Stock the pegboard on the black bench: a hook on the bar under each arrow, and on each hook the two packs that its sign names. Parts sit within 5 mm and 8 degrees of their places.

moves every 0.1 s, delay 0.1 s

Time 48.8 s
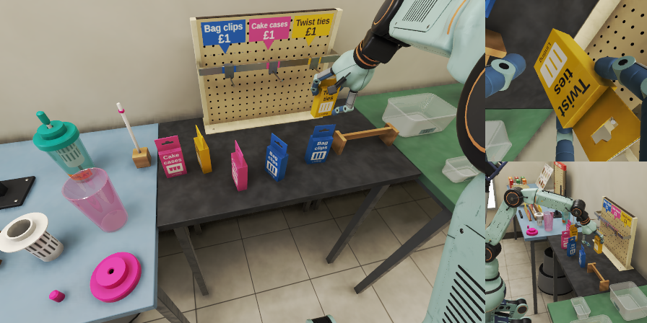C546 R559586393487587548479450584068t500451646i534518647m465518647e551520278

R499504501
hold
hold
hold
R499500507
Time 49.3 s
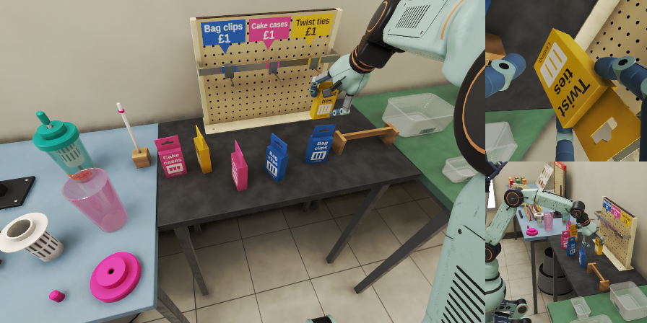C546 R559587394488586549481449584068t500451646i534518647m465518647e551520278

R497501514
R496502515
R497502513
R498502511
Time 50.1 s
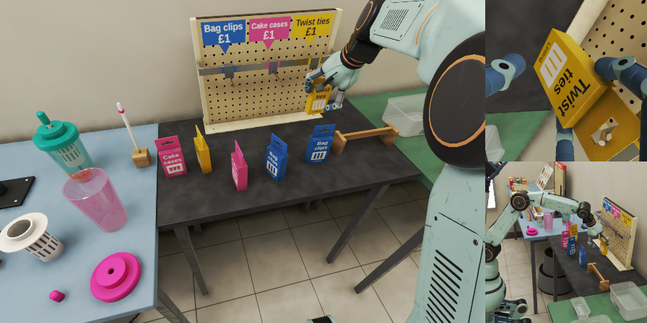C546 R557589404488586549481450584068t500451646i534518647m465518647e552526288

R496501519
R496500520
R495501519
R496503514
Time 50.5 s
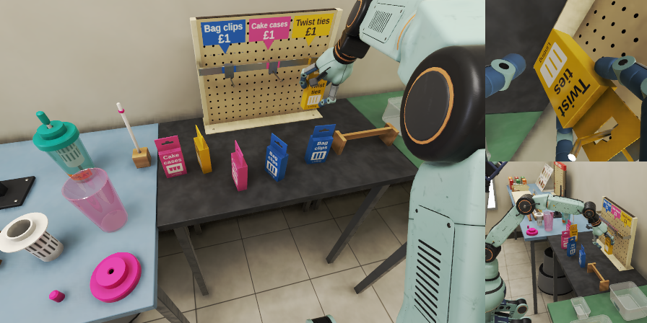C546 R555589412488586549480450584068t500451646i534518647m465518647e552533296

R498504509
R499502504
hold
hold
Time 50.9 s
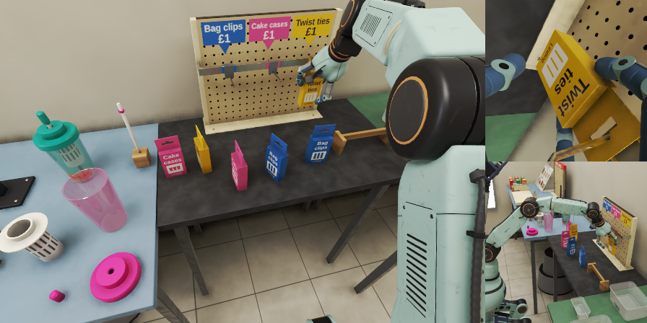C546 R554590415488586549480449584068t500451646i534518647m465518647e552534298

R500499501
R500498502
R500499502
R500502501
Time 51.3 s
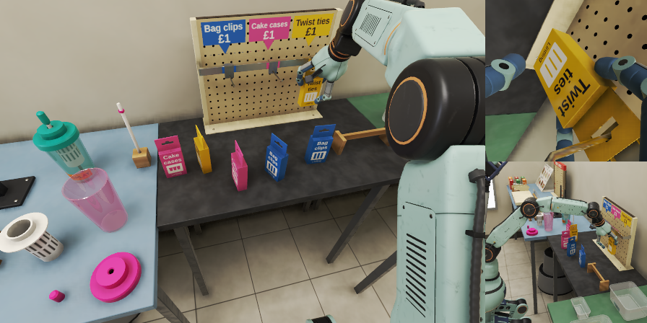C546 R554590416488586549480449584068t500451646i534518647m465518647e552535299

hold
hold
hold
Ri497500500m503500500
Ri499500500m501500500
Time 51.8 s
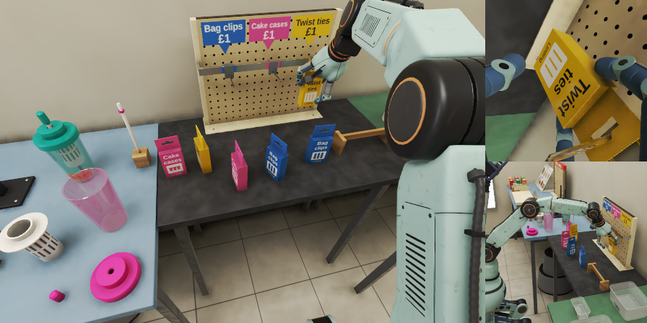C546 R554590416488586549480449584068t500451646i534518647m465518647e552535299

Rt500499500i501500500m499500500
Rt500496500i502501500m498501500
Rt500494500i504502500m496502500
Rt500498500
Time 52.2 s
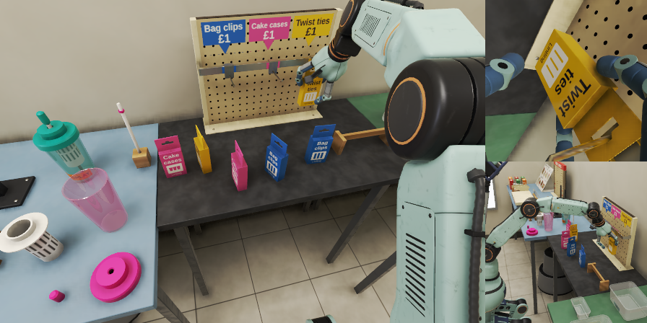C546 R554590416488586549480449584074t500448647i537519647m463519647e552535299

R501499495t500503500i505504500m495504500
R503498488i505505499m495504499
R505495479500501500500m497504499
R506492474
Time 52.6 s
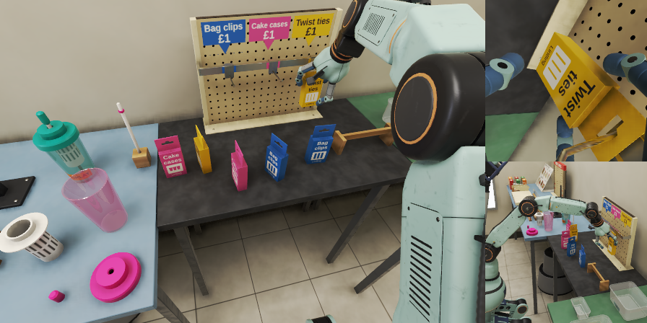C546 R555589411488586549481449584082t500450647i542524647m458523647e552531294

R506490470501501500500
R505489468501501500500
R503486465501501500500
R500484464501501500500i499500500
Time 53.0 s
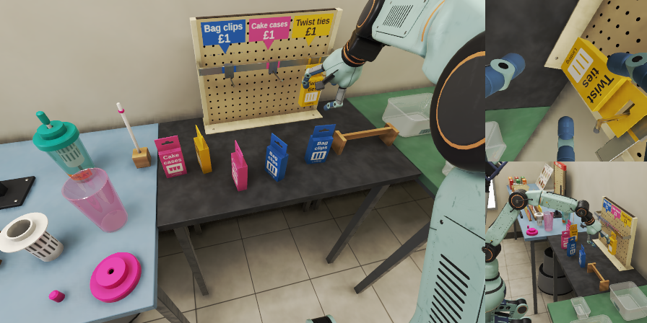C546 R557584397489585551482447583083t500450647i543524647m457524647e550521280

R499487459501502500500
R499492453501502501500
R499500451501502501500
R499509453501502500500
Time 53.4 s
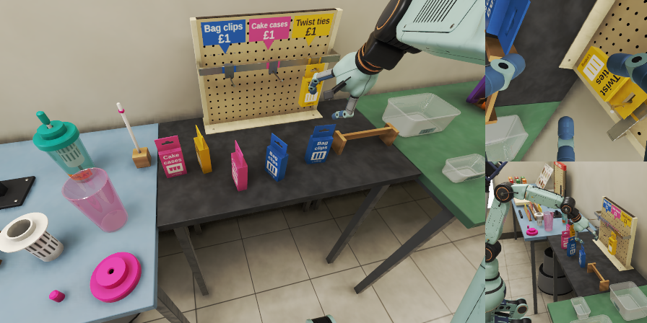C546 R556581378490583554485445582082t500451647i542525647m457524647e547512260

R499515459
R499516468500501500500
R500515477500501500500
R500515482500501500500
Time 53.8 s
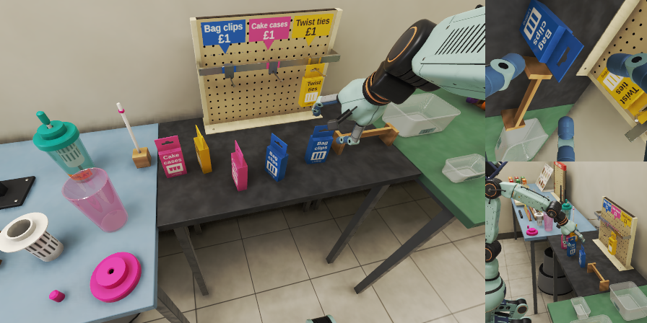C546 R556588363491582556487443581082t500451647i542525647m457524647e544510247

R499517492
R499520499500501500500
R499518503501501500500
R499514504
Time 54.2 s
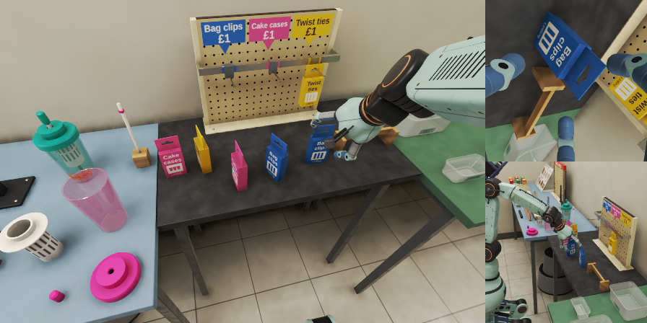C546 R556595361492582557488443581082t500451647i542525647m457524647e545510248

R499508503
hold
hold
hold
R499508504500501500500
